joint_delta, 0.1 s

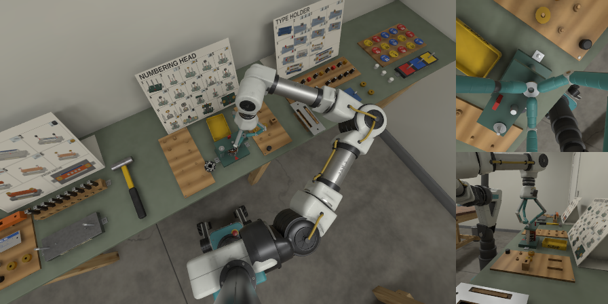R joints 119 58 -95 112 -75 99 43, 450 -213 109, 0 0 -100, -98 -19 0, 16, tips 0 -14 166, 13 7 167, -13 7 167. Torso joints 252. Camera 141 -28 870, 34 -12 -93, -35 -94 0

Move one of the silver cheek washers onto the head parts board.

R514519508485509525501485t500506497i493496496m507496496
